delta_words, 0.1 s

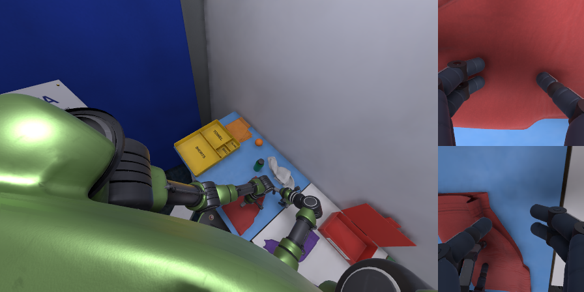R 351 910 166, -8 99 11, 59 14 -79, 44, tips 0 -31 145, 12 30 146, -12 30 146. L 182 982 160, 0 100 0, -80 0 -60, 59, tips 0 38 145, 12 -38 146, -12 -38 146. Base. Camera 1002, 0 87 50, 100 0 0

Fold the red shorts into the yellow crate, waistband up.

R right 0t500500500i500501500m500500500 L left 1 down 3 near 1 tipaway 0 close 18t500496500i500505500m500499500 B500500500
